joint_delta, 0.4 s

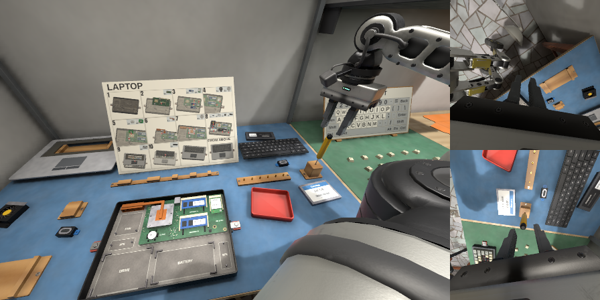R joints 77 115 -61 110 -79 104 -84, 223 -529 191, 0 0 -100, 99 -14 0, 36. L joints 133 78 -109 133 -68 101 155, 289 289 196, 0 0 -100, 99 16 0, 16. Torso joints 301. Base. Head -39 39. Camera 107 -54 423, 60 -49 -63, -63 -78 0

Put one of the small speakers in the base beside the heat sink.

R377458637510537503612503 L499499500500500499500500 B500500500 E501500
